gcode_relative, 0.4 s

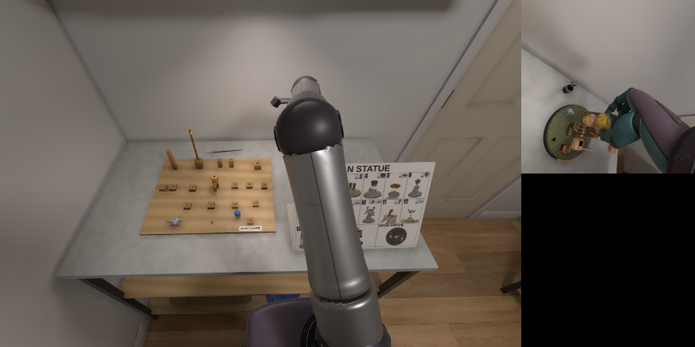R 727 -62 226, -5 -28 -96, 97 -24 2, 15, tips 13 26 124, 16 67 125, 6 45 62, -10 43 56, -22 42 51. Base. Camera 22 152 760, 66 -2 -75, -3 -100 0

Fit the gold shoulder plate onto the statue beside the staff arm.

G91 G1 X0.4 Y-0.2 Z-1.7 A0.0 B0.0 C0.0 S0.0
M100 (thumb) 1.8 0.1 0.9
M100 (index) -0.2 0.9 0.9
